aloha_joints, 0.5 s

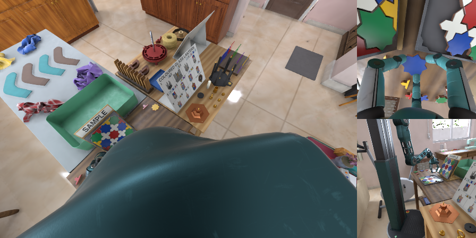R joints -65 4 103 -31 -81 -130, 283 305 56, 0 1 -100, -98 -22 0, 48, tips 0 -33 152, 27 16 152, -28 16 151. Torso joints 709. Base. Camera 84 -24 820, 37 -16 -91, -40 -92 0
[-1.134, 0.064, 1.798, -0.539, -1.407, -2.261, 0.33, 0.000, -0.033, 0.152, 0.027, 0.016, 0.152, -0.028, 0.016, 0.151, 0.709, 0.000, 0.000, 0.000]

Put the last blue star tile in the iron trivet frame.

[-0.842, -0.150, 2.015, -0.383, -1.275, -2.550, 0.22, 0.000, -0.025, 0.149, 0.015, 0.009, 0.147, -0.016, 0.009, 0.147, 0.709, 0.000, 0.000, 0.000]
